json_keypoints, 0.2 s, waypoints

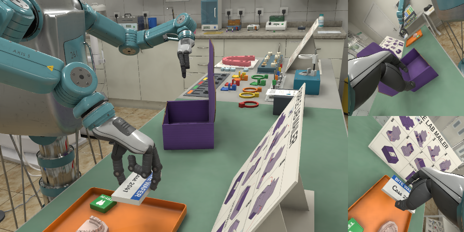R 365 -476 953, 0 0 -100, 95 -31 0, 34, tips 15 13 125, 15 79 126, 6 44 64. L 459 186 1011, 0 -21 -98, -2 98 -21, 20, tips 15 -22 125, 15 -72 125, 7 -44 74. Base. Camera 468 -1057 1300, -4 94 -34, 100 3 -5
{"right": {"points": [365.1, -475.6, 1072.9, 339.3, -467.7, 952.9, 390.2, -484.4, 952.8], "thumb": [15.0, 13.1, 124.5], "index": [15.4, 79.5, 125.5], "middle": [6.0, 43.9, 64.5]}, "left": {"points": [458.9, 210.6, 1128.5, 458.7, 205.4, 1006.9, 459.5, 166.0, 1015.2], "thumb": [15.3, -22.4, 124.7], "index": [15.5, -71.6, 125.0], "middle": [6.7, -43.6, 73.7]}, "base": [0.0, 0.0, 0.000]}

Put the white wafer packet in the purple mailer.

{"right": {"points": [375.3, -437.6, 1078.9, 355.1, -434.6, 959.1, 393.1, -440.7, 958.7], "thumb": [16.2, 33.6, 121.5], "index": [17.2, 59.0, 122.3], "middle": [6.0, 43.9, 63.2]}, "left": {"points": [459.4, 210.3, 1128.1, 459.2, 205.0, 1006.6, 460.0, 166.0, 1014.8], "thumb": [15.4, -22.4, 124.7], "middle": [6.7, -43.7, 73.7]}, "base": [0.1, 0.2, 0.000]}
